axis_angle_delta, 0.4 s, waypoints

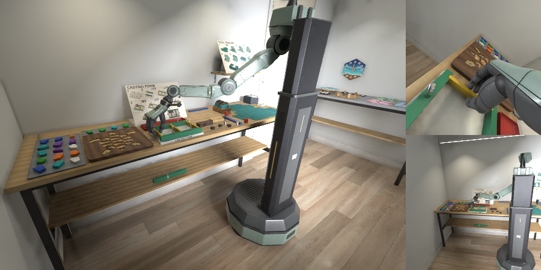R 279 758 45, 3 3 -100, -7 100 3, 22, tips 19 33 148, 30 74 150, 8 75 149, -14 51 71. Base. Camera -779 1112 488, 77 -50 -39, -54 -84 1

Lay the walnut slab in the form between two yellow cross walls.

position: 0.3 -2.7 4.0; rotation: -0.03 0.04 -1.00 6.6; gripper: 5.5; thumb: 0.1 -1.7 0.0; index: 0.0 2.0 0.0; middle: 0.0 1.9 0.0; ring: 0.1 -0.2 0.8
base: 0.0 0.0 0.0
